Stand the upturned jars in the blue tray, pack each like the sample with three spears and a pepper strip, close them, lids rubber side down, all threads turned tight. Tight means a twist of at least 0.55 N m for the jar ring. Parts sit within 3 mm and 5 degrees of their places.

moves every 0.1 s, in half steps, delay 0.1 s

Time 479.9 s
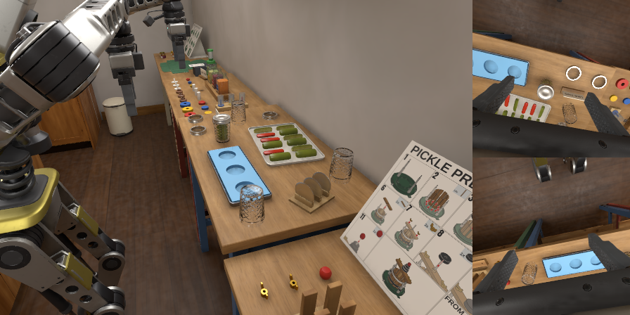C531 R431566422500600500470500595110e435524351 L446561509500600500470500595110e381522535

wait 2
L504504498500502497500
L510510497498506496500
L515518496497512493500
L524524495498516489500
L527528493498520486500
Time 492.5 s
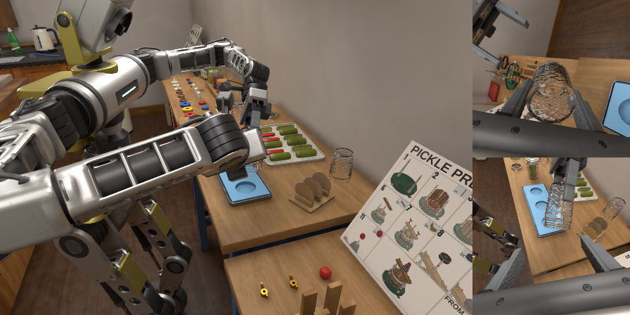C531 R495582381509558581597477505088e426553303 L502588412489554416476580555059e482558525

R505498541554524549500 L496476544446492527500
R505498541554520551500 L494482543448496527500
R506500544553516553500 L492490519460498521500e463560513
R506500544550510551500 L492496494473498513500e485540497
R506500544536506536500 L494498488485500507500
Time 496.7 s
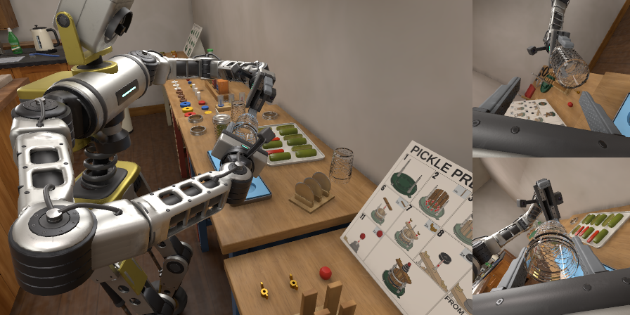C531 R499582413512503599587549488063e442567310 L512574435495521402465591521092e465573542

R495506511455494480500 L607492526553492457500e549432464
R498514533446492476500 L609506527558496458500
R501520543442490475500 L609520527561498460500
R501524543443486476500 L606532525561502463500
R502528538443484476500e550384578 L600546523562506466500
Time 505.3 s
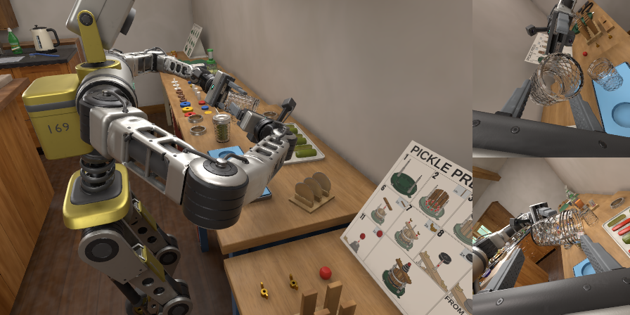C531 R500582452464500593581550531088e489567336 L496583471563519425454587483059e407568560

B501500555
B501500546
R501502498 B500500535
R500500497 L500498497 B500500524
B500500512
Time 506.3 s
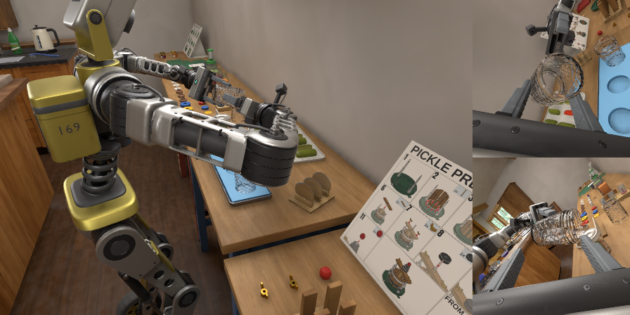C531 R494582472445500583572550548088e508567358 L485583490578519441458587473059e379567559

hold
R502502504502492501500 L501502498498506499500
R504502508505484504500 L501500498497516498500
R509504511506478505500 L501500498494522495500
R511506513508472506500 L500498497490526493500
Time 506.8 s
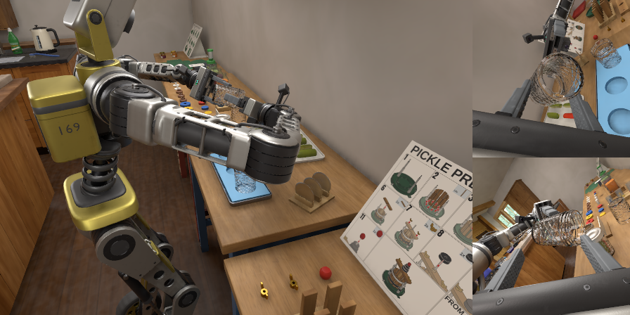C531 R495582474436496577566550557088e510569364 L485583490572516432457587475059e380578556

R511506513510470507500 L500496497489530492500
R511506515510472507500 L500496497490530493500
R512506514511472505500 L500498497490528493500
R511506513509472504500 L500498497490528493500
R509506511506476505500 L500498497490530493500
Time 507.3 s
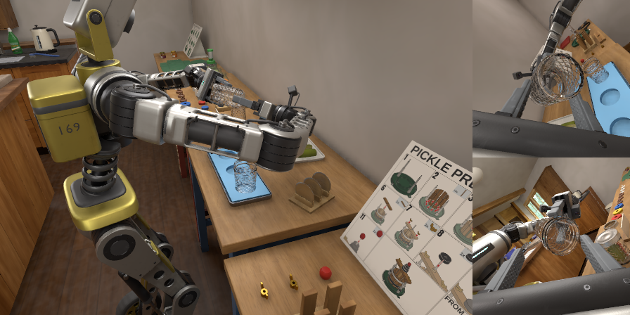C531 R498584477419487558546547575088e514574379 L485583490553506415456587478059e385589552

R507504507506482505500 L498498499492528494500
R503500502503490502500 L498498499494524495500
L498498499495518496500
R500500500 L498498499497510498500
hold
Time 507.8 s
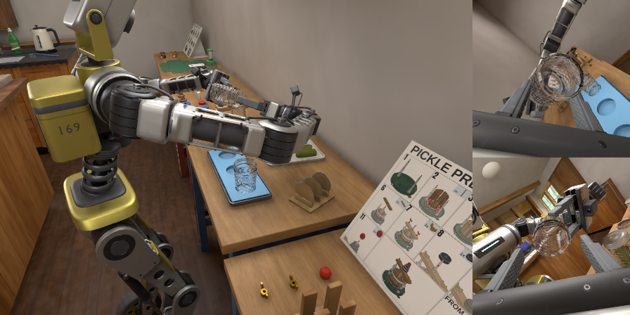C531 R499585478414483547536546581088e515576390 L484583489533498406456588483059e395594549

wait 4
R502500501
hold
hold
hold
R483494507
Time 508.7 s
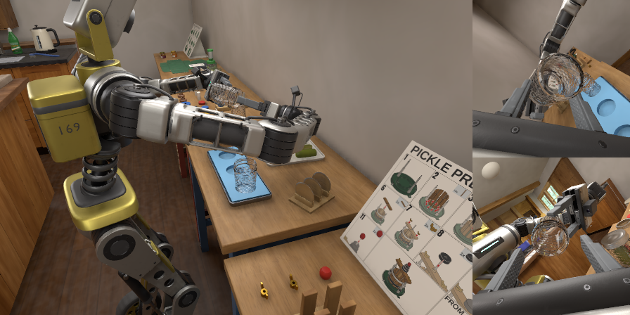C531 R499585479414483548536546581088e515576390 L484583489532498405456588483059e395594548

R463490517500500500494e501492496
R451488524e501492498 L500500500
R450488528500502500495e500496500
R462494522
R477496511
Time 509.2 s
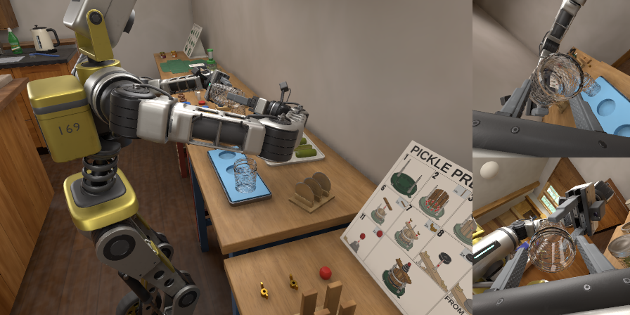C531 R490582484414483548537546581077e515575390 L484583489532498405456588483059e396594548

R489498505
hold
hold
R500500500500500500494
hold
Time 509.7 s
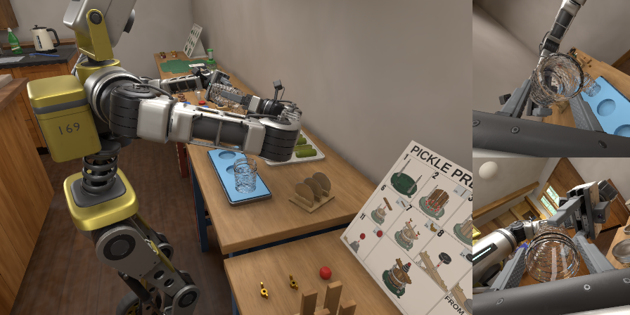C531 R487582485414483549537546581077e515575391 L484583489532498405456588483059e396594548

R500500500500500500494
hold
R500500500500500500494
hold
hold
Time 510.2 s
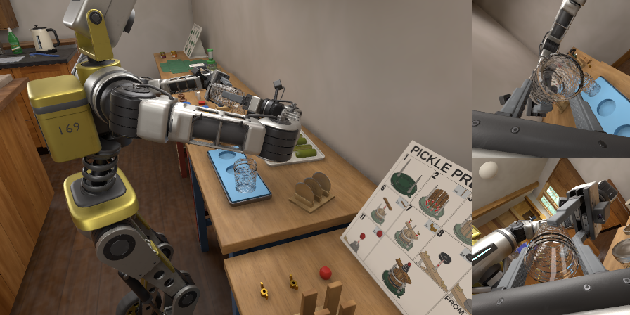C531 R487582485414483549537546581063e515575391 L484583489532498405456588483059e396594548

hold
R500500500500500500490 L500500500500500500529
R500500500500500500490
R500500500500500500490
hold
L491498513
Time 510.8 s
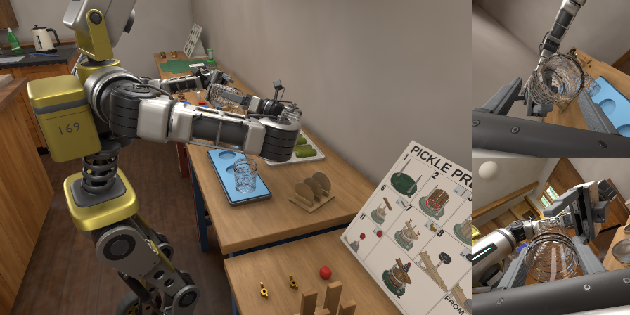C531 R487582485414483549537546581063e515575391 L484583489532498405456588483088e396594548

L471496536
R502498497 L468496561506500505504e465472521
R508500496 L483496582519500514500
R518500488496500495500 L502498593534498522500
R528502478492500484500 L515502592545498530500
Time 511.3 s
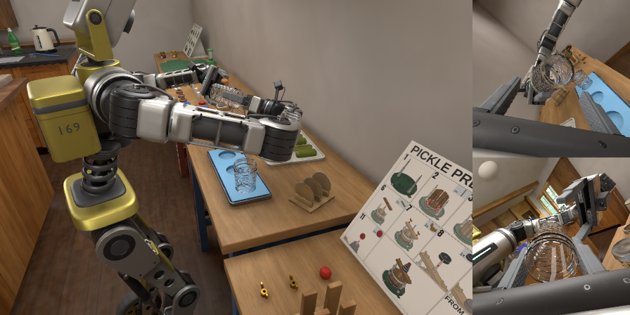C531 R487582485414483549537546581063e515575390 L479582502532506406452587489092e390588552

R532500469486500472500 L522504590553496533500
R529500459478500459500 L526508590554494534500
R521502454472500450500 L525512592553492533500
R512506449471500447500 L523514591554492531500
R502514450471500447500e494430461 L523520588557490531500
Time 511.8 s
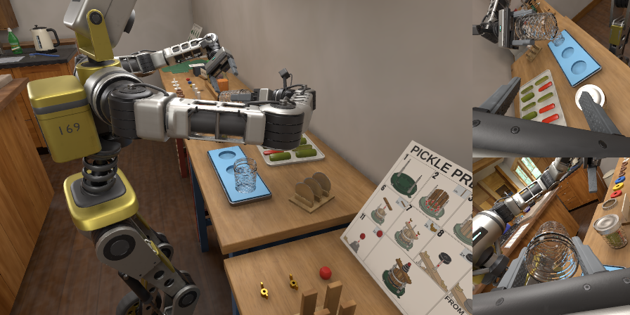C531 R495583475415519549552545573063e516562382 L485583528527557422428565523092e402569555

R497524453470498449500e490436466 L524526586558488529500
R492532460470498449500e489442477 L522532585557488527500
R492540467471500447500 L522542582556486525500
R493544473471500447500 L522554575557486524500
R492546477470500449500 L519564566558486522500
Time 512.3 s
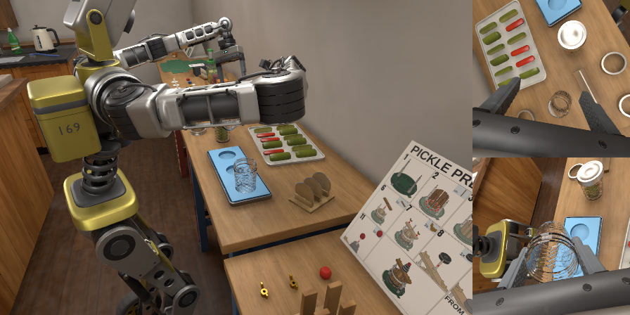C531 R494590463438570535572532561063e513545374 L491591552512593465411525537092e417555550

R493550483469500448500 L514572549547490517500
R495552486470500446500 L511572530527494510500
R494554491472498450500 L505556516512498504500
R496556492474500454500e490454579 L504526505
R497560493480500463500 L500506500
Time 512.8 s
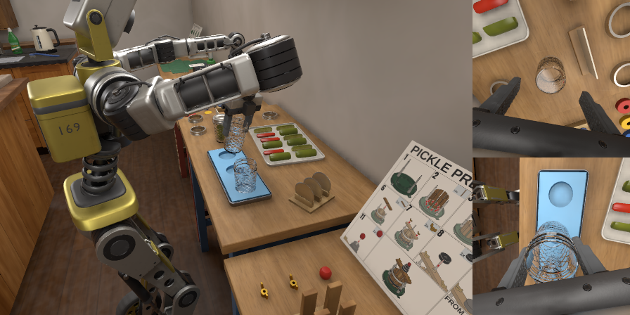C531 R492605459482598510583510556063e512533384 L494608564500600500406500534092e425557545

R498562496490500480500
R498548496496500495500
R500520497498500499500
hold
R499498502
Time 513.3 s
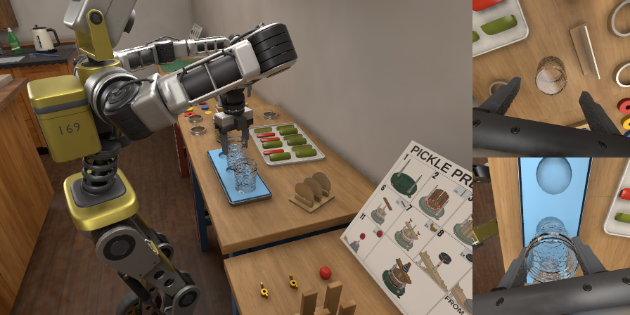C531 R492618458500600500583500555063e512531396 L494609564500600500406500534092e425557545

hold
R500504500502500501504 L501512498
R498510499502500504500 L500536500
R497516500502500504500 L500556500500500500494
R499522502502500504500 L500568500
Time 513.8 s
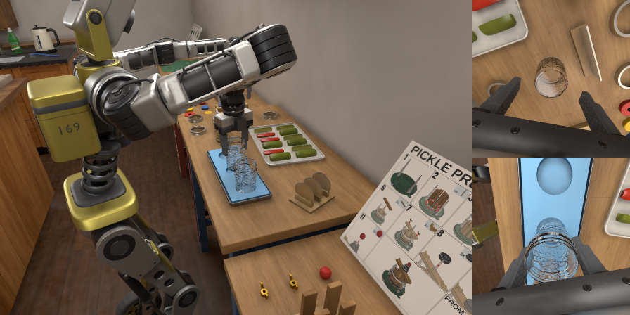C531 R491619458499600501583501555063e512532396 L494612564500600500406500534092e425559545

R498524499 L500560500
R500520500 L500540500500500500494
R500512500 L500520500
R500504500 L500508500500500500495
hold
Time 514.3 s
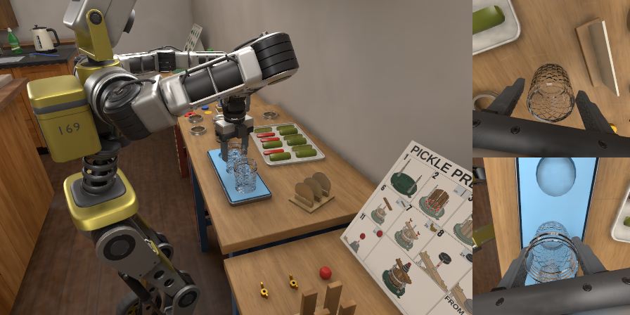C531 R491624458497600501583502555063e513535397 L494625564500600500406500534080e425565544

hold
L501500498500500500494
hold
L500500500500500500494
hold
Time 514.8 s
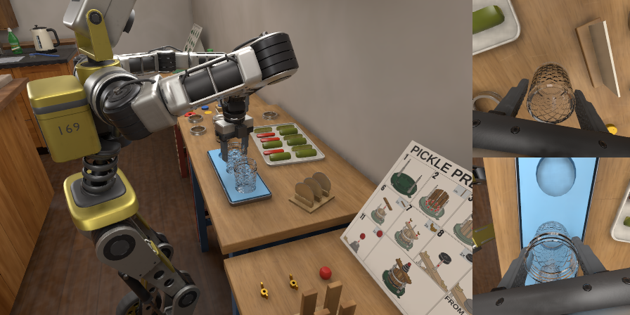C531 R491624458497600501583502555063e513535397 L494626564500600500406500534069e425565544

L502500501500500500494
hold
L500500500500500500494
hold
hold
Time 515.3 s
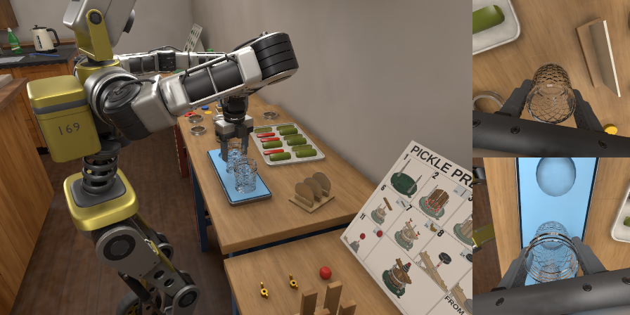C531 R491624458497600501583502555063e513535397 L494626564500600500406500534060e425565544

hold
R500504497500500500521 L501468498500500500490
L500434497
R500502500 L497406488494500495500
R500496500 L492394474485502489500
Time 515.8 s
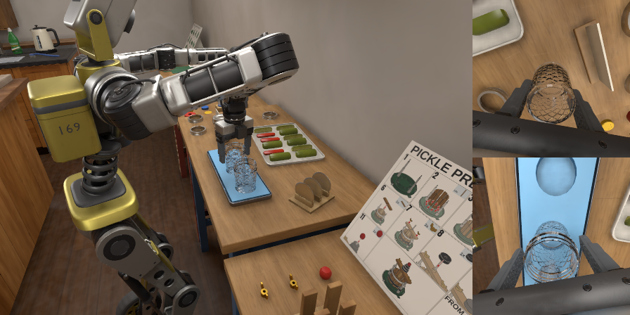C531 R491625458497600501583502555084e513535397 L494619564500600500406500534060e425562545

R499470502 L487398456470504481500
R500440500502500501504 L483412441455504470500
R500422500510504507500e490468453 L480426426449504465500e423508538
R500418500519508514500 L476438414447504464500e419522533
R501432498531514522500 L476450404447504464500e420536526
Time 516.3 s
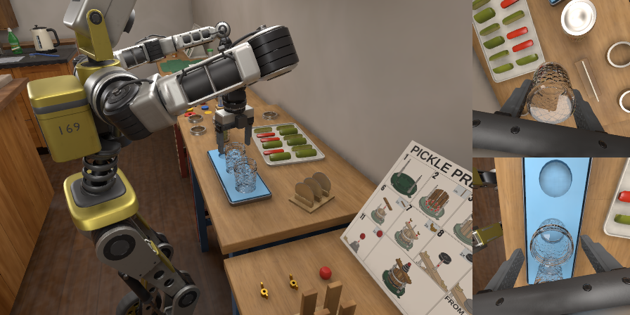C531 R491613458495600505584502554088e512530391 L490593551521593469410531532060e410557554

R503446500541518532500 L477462399447504464500
R503452502546518538500 L479472393448504462500
R506454502544518542500 L480478392448504462500
R506454502541518542500 L480484392448504462500
R506454505541516542500 L484490392448502462500
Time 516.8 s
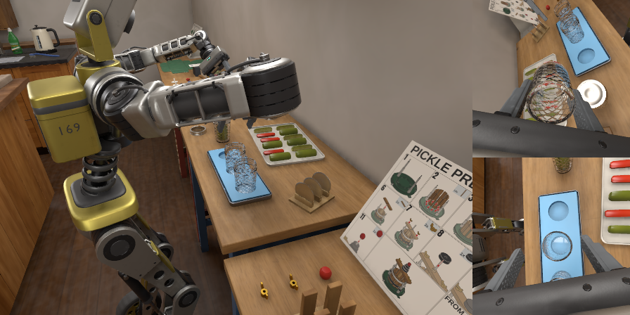C531 R492597458470585543590511542088e509541363 L484583522546556431430570510060e389569558

R510454507542514545500 L491496390449502461500
R515456511540512547500 L497500392453500463500
R517460517540510547500e491534481 L504500409464500474500e503564475
R515466523540510547500e501534498 L510500431481500486500
R510478534539508548500e510538517 L508500461492500494500
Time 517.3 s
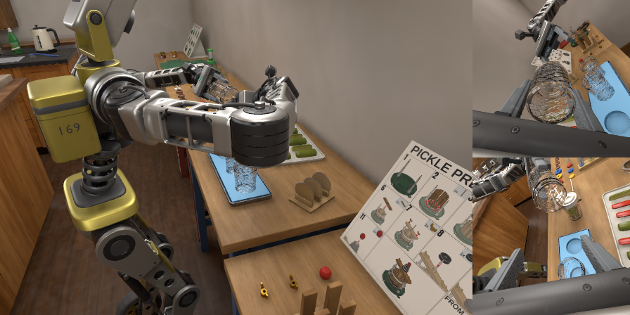C531 R495585460449543575586533539088e504554350 L482582494555505417456586476060e381588553

R501490543538506547500
R490496547527502534500
R484498543516502519500
R487498525509502509500 L500500500
hold
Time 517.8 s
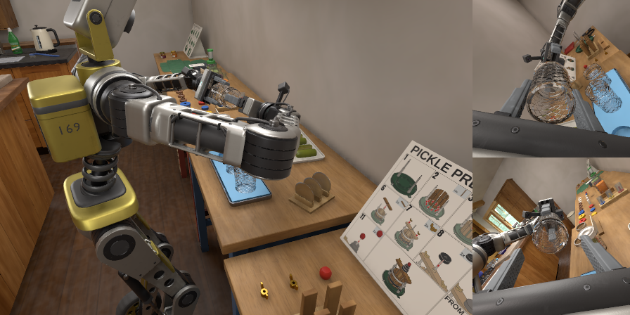C531 R495582472445502584573549547088e508564357 L483582489555500417458587473060e383591552

hold
hold
R487500518500498500500
R474500536502496501494
R466500547502496501500
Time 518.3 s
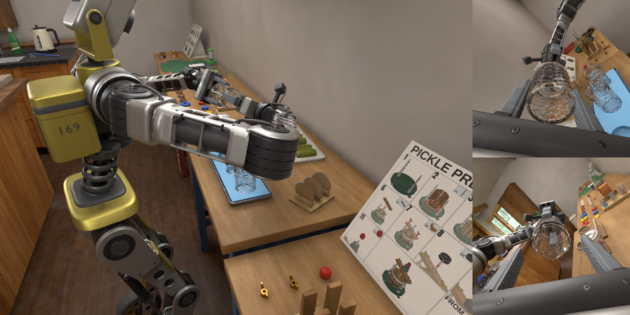C531 R492582475444499583572550548088e509565359 L483582489555500417458587473060e383591552

R468502548502498501495
R473500537
R484498523
hold
R499500502
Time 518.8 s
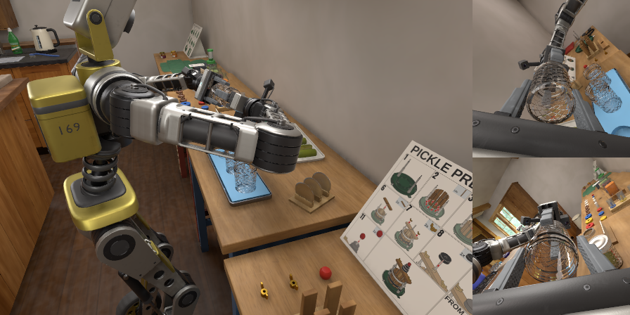C531 R486582485443498582571550550077e512568369 L483582489555500417458587473060e383591552

hold
R500502500500500500494
hold
R500500500500498500494
hold
